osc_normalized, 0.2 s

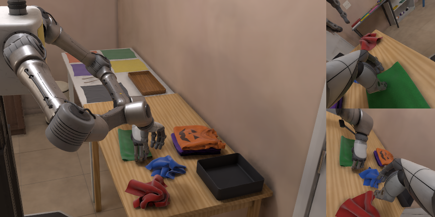R 509 -265 954, 1 0 -100, 71 71 0, 34, tips 14 25 134, 25 75 136, 6 76 135, -11 76 132. L 490 -75 797, 0 3 -100, 0 100 3, 34, tips 14 -25 134, 25 -76 135, 7 -76 135, -11 -77 131. Base. Camera 230 -1492 1747, 23 87 -44, 97 -24 4

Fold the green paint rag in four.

[0.000, 0.000, 0.000, 0.000, 0.000, 0.000, 0.35, 0.000, 0.000, 0.000, 0.000, 0.000, 0.000, 0.000, 0.000, 0.000, 0.000, 0.000, 0.000, 0.001, 0.006, -0.005, -0.008, 0.002, 0.001, 0.42, -0.002, -0.027, -0.003, 0.000, 0.021, -0.001, 0.000, 0.010, -0.001, 0.000, 0.029, 0.000, 0.000, 0.000, 0.000]
